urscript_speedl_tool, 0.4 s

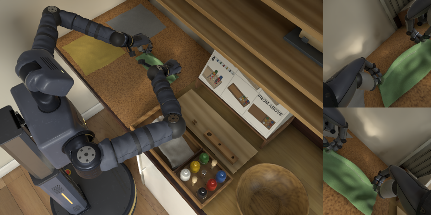R 50 1295 954, 14 97 18, 60 -23 77, 0, tips 16 45 122, 24 57 125, 6 54 124, -10 43 56, -22 41 51. L -78 1295 1093, 19 97 12, -83 23 -51, 0, tips 15 -45 122, 24 -56 125, 5 -54 124, -10 -43 56, -22 -42 51. Base. Camera 1332, 0 87 50, 100 0 0

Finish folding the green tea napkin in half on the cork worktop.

speedl(in_tool([0.005, -0.024, 0.016, 0.26, -0.01, 0.00]), a=5) # right
rq_move(255) # right
set_thumb([0.000, 0.000, 0.000]) # right
set_index([0.000, 0.000, 0.000]) # right
set_middle([0.000, 0.000, 0.000]) # right
set_ring([0.000, 0.000, 0.000]) # right
set_little([0.000, 0.000, 0.000]) # right
speedl(in_tool([0.004, 0.026, 0.014, -0.26, 0.00, 0.00]), a=5) # left
rq_move(255) # left
set_thumb([0.000, 0.000, 0.000]) # left
set_index([0.000, 0.000, 0.000]) # left
set_middle([0.000, 0.000, 0.000]) # left
set_ring([0.000, 0.000, 0.000]) # left
set_little([0.000, 0.000, 0.000]) # left
set_base([0.000, 0.000, 0.000])
